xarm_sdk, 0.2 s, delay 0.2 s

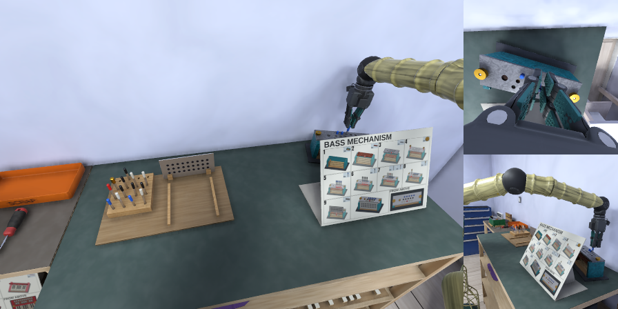R 912 -602 165, -4 1 -100, -23 -97 0, 9. Base. Head -5 41. Camera 135 -9 693, 75 -7 -65, -9 -100 0
arm.set_servo_cartesian([912.3, -601.8, 164.7, 179.8, 2.0, -13.4])
arm.set_gripper_position(68)
base.move(0.0, 0.0, 0.0)
head.move(-5.2, 40.8)

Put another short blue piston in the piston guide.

arm.set_servo_cartesian([911.8, -601.5, 140.8, 179.9, 2.0, -13.4])
arm.set_gripper_position(62)
